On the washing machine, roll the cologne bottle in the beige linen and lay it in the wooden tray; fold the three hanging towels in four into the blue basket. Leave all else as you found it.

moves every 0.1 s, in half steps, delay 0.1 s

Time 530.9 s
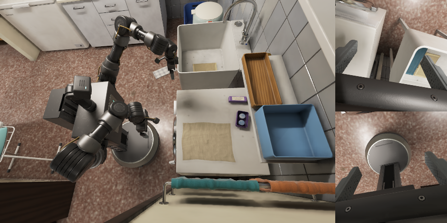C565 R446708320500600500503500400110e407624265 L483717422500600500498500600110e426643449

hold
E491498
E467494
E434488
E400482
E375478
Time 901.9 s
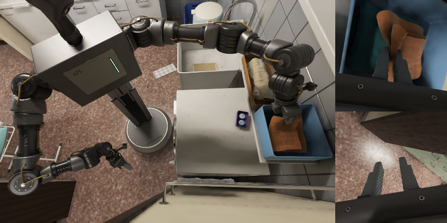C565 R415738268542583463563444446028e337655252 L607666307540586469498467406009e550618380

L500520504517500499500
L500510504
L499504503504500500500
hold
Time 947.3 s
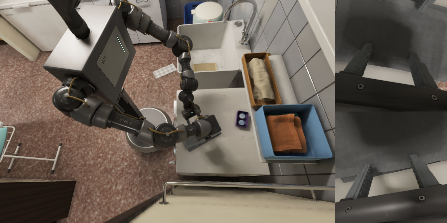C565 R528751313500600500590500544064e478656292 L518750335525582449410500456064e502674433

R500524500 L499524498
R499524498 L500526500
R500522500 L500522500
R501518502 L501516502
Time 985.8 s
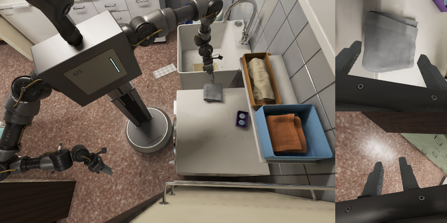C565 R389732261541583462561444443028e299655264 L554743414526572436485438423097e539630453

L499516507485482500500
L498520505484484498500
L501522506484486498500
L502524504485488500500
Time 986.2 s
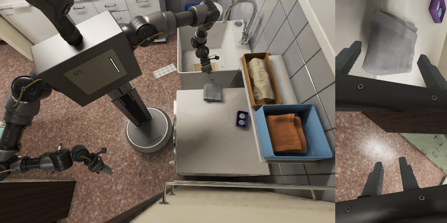C565 R389732261541583462561444443028e299655264 L554747415534565432494430429097e537640452

L502520504489490500500
L499516503491492500500
hold
hold
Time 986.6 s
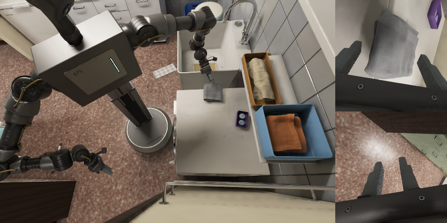C565 R389732261541583462561444443028e299655264 L554750416538560430499425434097e534649452

hold
hold
L500506496
L499512492
L497522484
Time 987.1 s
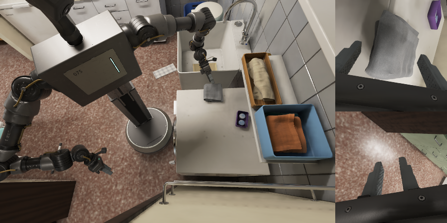C565 R389732261541583462561444443028e299655264 L554751416539560430499424435097e534651452

L498526481
L497526477e499524483
L498520477
L499514474
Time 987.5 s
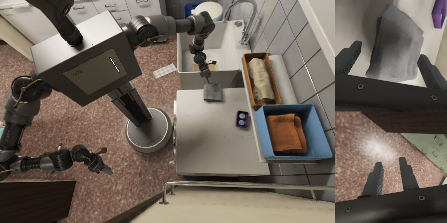C565 R389732261541583462561444443028e299655264 L554756412539560430499424435097e533655450

L499508472500500500497
L497504473
L498502475
L499502478
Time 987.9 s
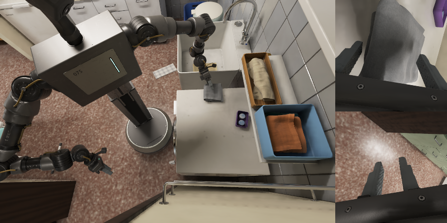C565 R389732261541583462561444443028e299655264 L553757407539560430498424435094e534656448

L502502484500500500496
hold
L500498500500500500496
L500496504
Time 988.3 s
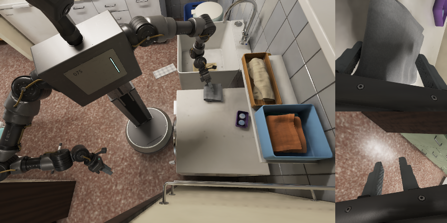C565 R389732261541583462561444443028e299655264 L554758404539560430499424435086e534656447

L499496507500500500496
L500496509
L500496511500500500496
L501494513
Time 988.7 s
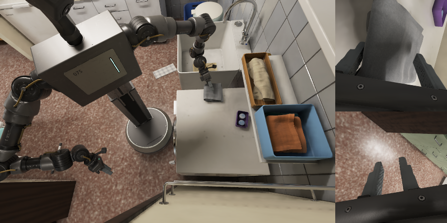C565 R389732261541583462561444443028e299655264 L554757405539560430499424435078e534656447

L499494512500500500496
L499494512
L499494512500500500496
L500494511
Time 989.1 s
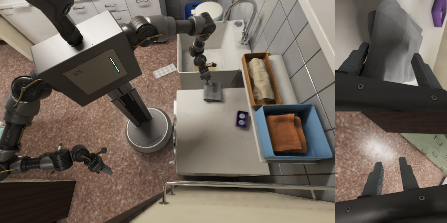C565 R389732261541583462561444443028e299655264 L554756408539560430499424435070e534655448

L500494511500500500496
L500494509
L500494509500500500496
L501496506
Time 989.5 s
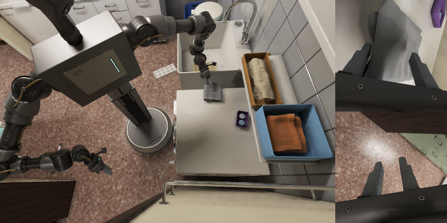C565 R389732261541583462561444443028e299655264 L554755410539560430499424435062e534654449

L500498504500500500496
hold
L500500500500500500496
hold
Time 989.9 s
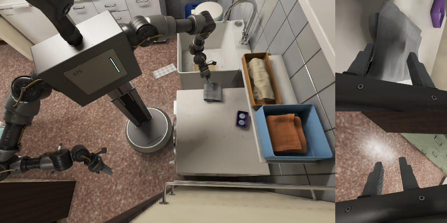C565 R389732261541583462561444443028e299655264 L554754410539560430499424435054e534654449

L500500500500500500496
hold
L500500500500500500496
hold
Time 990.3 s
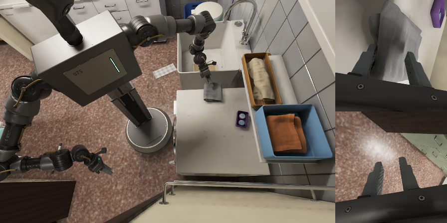C565 R389732261541583462561444443028e299655264 L554754410539560430499424435046e534654449

L500500500500500500496
hold
L500500500500500500496
hold
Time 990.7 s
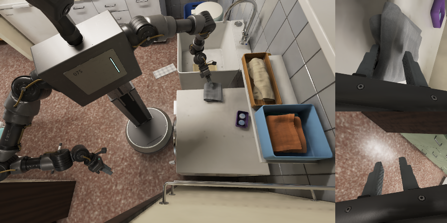C565 R389732261541583462561444443028e299655264 L554754410539560430499424435038e534654449

L500498500500500500496
hold
L500500500500500500496
hold
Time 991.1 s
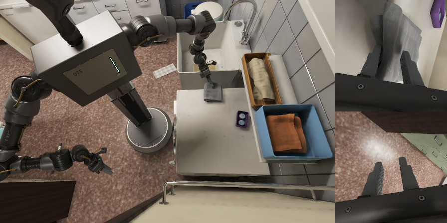C565 R389732261541583462561444443028e299655264 L554754410539560430499424435030e534654449

L500500500500500500496
hold
L500498500500500500496
hold
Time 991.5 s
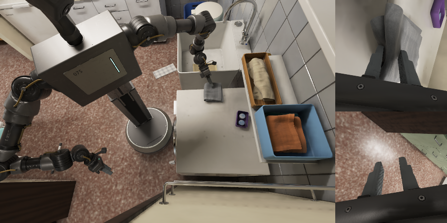C565 R389732261541583462561444443028e299655264 L554754410539560430499424435022e534654449

L500500500500500500496
hold
L500500500500500500496
hold
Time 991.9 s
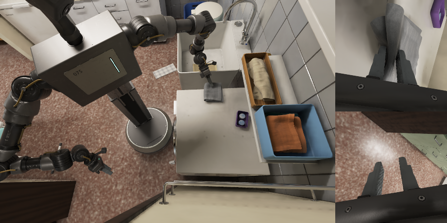C565 R389732261541583462561444443028e299655264 L554754410539560430499424435015e534654449

L500500500500500500496
hold
L500500500500500500497
hold
L500500500500500500497
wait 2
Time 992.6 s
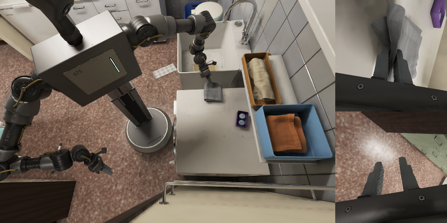C565 R389732261541583462561444443028e299655264 L554754410539560430499424434010e534654449

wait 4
L498488496
L499476492498502501500
L501458487496504500500
L498446481491504500500
L498438477491506500500
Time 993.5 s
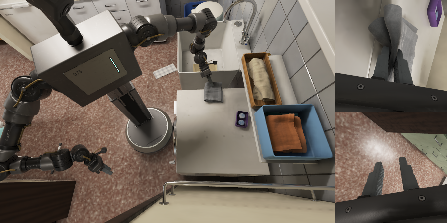C565 R389732261541583462561444443028e299655264 L554750409538559429498424435010e535650450

L499440472489506500500
L500444461487508501500
L499452448485508500500
L498456431483510501500
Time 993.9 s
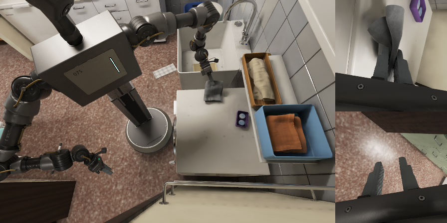C565 R389732261541583462561444443028e299655264 L553739404535555424496420440010e537642451

L496458418481512502500
L497456405481514502500
L497456401483512501500
L495456399486508502500
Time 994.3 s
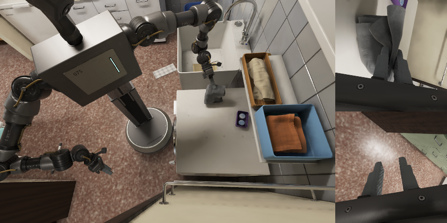C565 R389732261541583462561444443028e299655264 L553731389529546416492414450010e539638450

L493456402487506501500
L492452405490504502500
L491450407
L487448407496500502500
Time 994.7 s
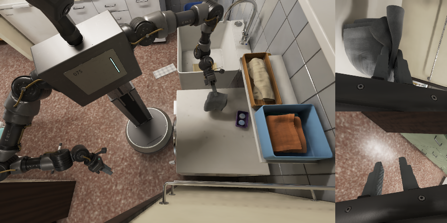C565 R389732261541583462561444443028e299655264 L552723370525539411491410458010e540637448

L484448404496498502497
L481448403
L478446402496498502500
L478442402
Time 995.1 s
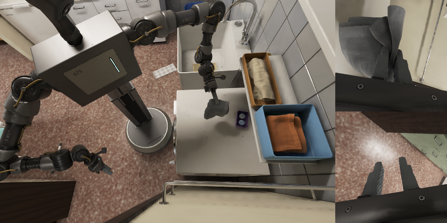C565 R389732261541583462561444443028e299655264 L549713352525538411492409459009e542635446

L476442403496498502500
L478440407e513510466
L478440407e516508458
L482436411498498501500e515508456
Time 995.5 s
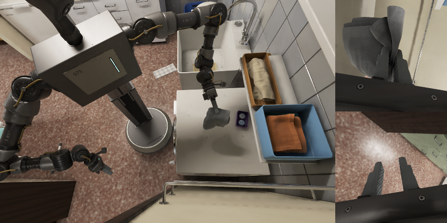C565 R389732261541583462561444443028e299655264 L545702333526537411493408460009e544637441

L484438415
L489436422
L494436428498500501500
L499432435
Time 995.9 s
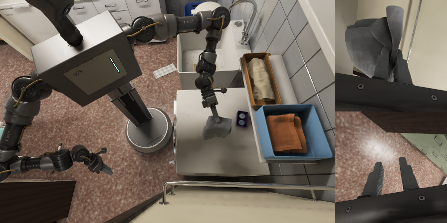C565 R389732261541583462561444443028e299655264 L542690316527536411494408461009e547638433

L502430440
L505424443499500503500
L508420444
L511416447501502502500
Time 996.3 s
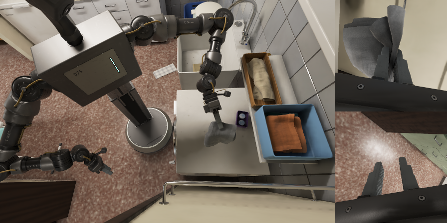C565 R389732261541583462561444443028e299655264 L542677304527536411494408461009e549636425

L513414450
L515414454501502502500
L515416456502502504500e511458456
L518418457
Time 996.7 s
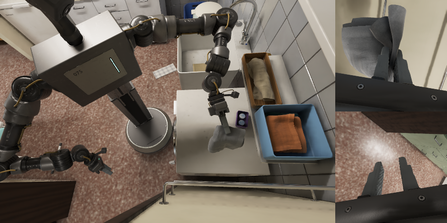C565 R389732261541583462561444443028e299655264 L545660294525537411495408460009e551631417

L520420456501502502500
L522428457
L523434459501500502500
L525442458501500502500
